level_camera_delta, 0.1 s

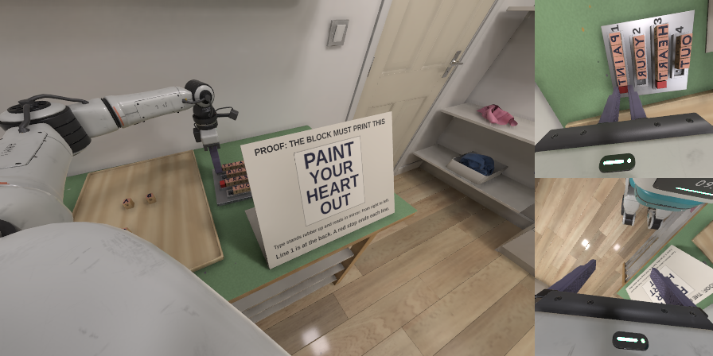R 273 86 62, 0 100 0, -83 0 56, 128. L -181 425 520, 1 100 1, 30 1 -95, 19. Base. Head 34 43. Camera 463, 0 68 74, 100 0 0

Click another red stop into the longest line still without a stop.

R500500500 L500498500500500501481 B500500500 E499500
